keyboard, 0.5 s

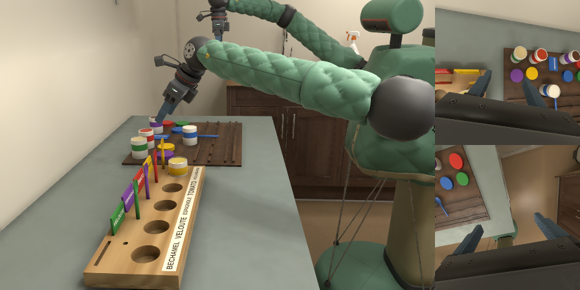R 5 135 1603, 0 100 0, 7 0 100, 110. L -153 261 1000, -52 82 21, 26 -8 96, 66. Base. Camera 429, 0 34 94, 100 1 0

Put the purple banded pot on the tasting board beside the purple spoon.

L> a23 r17 w115 k3 q3 l10
